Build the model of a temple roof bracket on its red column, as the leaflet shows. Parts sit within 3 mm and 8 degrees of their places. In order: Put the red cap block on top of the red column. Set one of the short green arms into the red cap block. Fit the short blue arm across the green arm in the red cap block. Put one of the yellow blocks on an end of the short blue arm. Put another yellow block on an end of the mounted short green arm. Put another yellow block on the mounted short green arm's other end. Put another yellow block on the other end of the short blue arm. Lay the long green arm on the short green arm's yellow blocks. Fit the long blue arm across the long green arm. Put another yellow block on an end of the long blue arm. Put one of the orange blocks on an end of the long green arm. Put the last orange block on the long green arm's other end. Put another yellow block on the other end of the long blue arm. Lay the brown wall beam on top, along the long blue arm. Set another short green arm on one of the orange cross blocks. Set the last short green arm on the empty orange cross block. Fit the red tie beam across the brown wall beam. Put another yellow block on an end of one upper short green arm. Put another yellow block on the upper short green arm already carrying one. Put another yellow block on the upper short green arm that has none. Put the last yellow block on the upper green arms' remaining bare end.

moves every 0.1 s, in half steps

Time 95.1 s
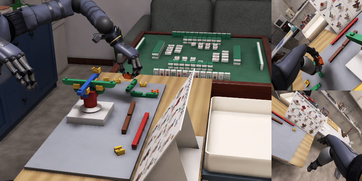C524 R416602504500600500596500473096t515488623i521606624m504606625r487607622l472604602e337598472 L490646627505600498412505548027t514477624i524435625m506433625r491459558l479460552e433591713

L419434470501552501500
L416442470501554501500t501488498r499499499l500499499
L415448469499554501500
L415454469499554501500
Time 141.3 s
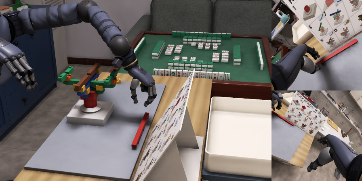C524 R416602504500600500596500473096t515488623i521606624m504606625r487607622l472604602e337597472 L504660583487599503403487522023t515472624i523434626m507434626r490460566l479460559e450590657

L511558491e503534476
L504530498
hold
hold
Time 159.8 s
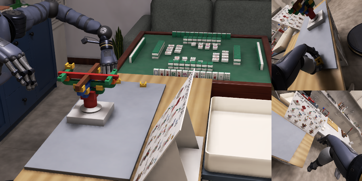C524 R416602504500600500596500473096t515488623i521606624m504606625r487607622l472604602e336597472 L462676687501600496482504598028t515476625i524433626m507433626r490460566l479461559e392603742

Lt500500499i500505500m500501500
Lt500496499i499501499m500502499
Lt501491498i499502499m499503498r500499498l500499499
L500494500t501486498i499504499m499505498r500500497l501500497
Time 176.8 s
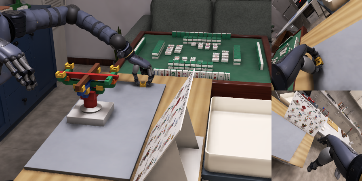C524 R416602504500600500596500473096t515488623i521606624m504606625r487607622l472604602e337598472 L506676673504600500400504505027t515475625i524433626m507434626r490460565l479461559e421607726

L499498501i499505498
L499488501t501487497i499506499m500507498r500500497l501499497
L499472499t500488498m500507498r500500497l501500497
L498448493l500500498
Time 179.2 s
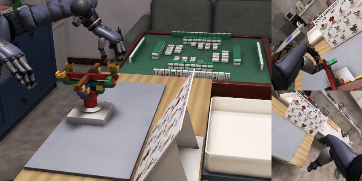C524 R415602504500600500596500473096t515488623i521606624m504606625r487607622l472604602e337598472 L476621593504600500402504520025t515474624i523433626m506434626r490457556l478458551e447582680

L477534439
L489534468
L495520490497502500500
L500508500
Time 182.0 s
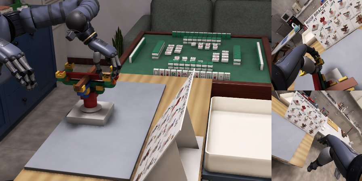C524 R415602504500600500596500473096t515488623i521606624m504606625r487607622l472604602e337598472 L473631585504600498403504524028t515476625i524433626m506433626r490457556l478458551e449587673

L501480501t500503500i500496500m500496500
L500458503t500507500i500492500m500492500r500501502l500501501
L493438507t500515500i500485500m500485500r500503504l501503503e492466506
L487424515t500521500i500479500m500479500r500501505l500501504e488456510
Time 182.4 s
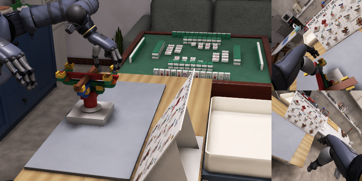C524 R416602504500600500596500473096t515488623i521606624m504606625r487607622l472604602e337598472 L473623585504600498403504524045t515484625i524423626m506423626r490458558l478459552e448583674

L480416525t500520500i500480500m500480500r500501503l500501503e485456519
L473414535i500488499m500487499r500500502l500499504e483458525
L469416542r500500502
L468422544r500500502
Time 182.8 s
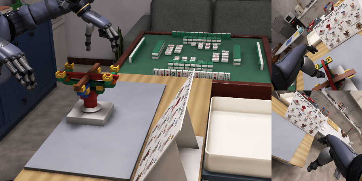C524 R416602504500600500596500473096t515488623i521606624m504606625r487607622l472604602e337598472 L468605593504600498403504524085t515503625i524404625m507403625r490459562l478460557e445574679

L472442537r500500502l500500501
L477464528r500500502
L488482516r500500502
Lr500500502l501501501
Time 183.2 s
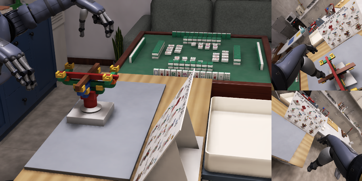C524 R415602504500600500596500473096t515488623i521606624m504606625r487607622l472604602e337598472 L463595599504600498403504524085t515504625i524403625m507403625r490459564l478460558e442570684

hold
Lr500501501
Ll500501501
hold
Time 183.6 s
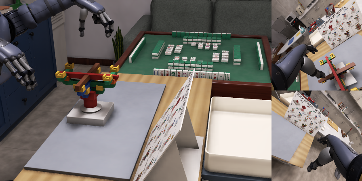C524 R415602504500600500596500473096t515488623i521606624m504606625r487607622l472604602e337598472 L463595599504600498403504524085t515504625i524403625m507403625r490460566l479461559e442570684

hold
hold
hold
hold
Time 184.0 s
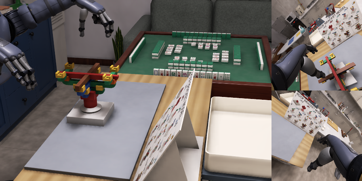C524 R416602504500600500596500473096t515488623i521606624m504606625r487607622l472604602e337598472 L463596599504600498403504524085t515504625i524403625m507403625r490460566l478461560e442570684

done
